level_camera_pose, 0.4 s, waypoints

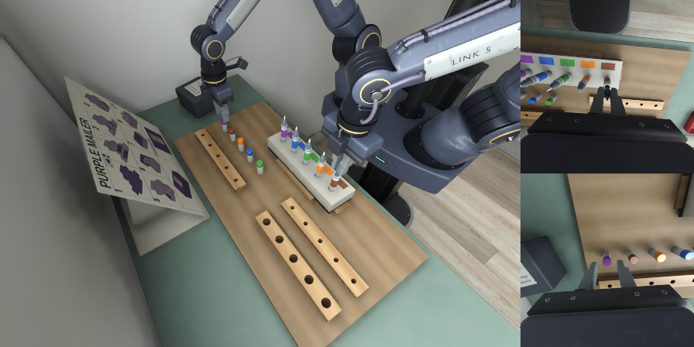R -140 527 629, 0 100 0, 55 0 -84, 36. L 162 454 352, 0 100 0, 55 0 -84, 12. Camera 611, -3 80 60, 100 4 0
R465632407500600500555500416036 L540613338500600500555500416012

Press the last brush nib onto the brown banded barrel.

R465632407500600500554500416036 L540617338500600500555500416000
